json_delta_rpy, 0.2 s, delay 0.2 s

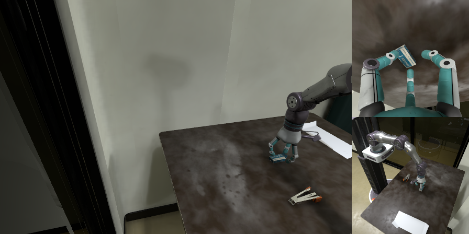R 530 -37 38, 0 0 -100, -52 86 0, 49, tips 0 -31 123, 27 16 123, -27 16 123. Camera 57 498 543, 84 -20 -50, -23 -97 0

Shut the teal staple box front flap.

{"arm": {"position": {"x": -0.7, "y": -1.0, "z": -3.0}, "grip": 0.45, "thumb": {"thumb_x": 0.0, "thumb_y": -1.2, "thumb_z": 0.0}, "index": {"index_x": 1.8, "index_y": 0.7, "index_z": -0.1}, "middle": {"middle_x": -2.4, "middle_y": 1.3, "middle_z": 0.1}}}
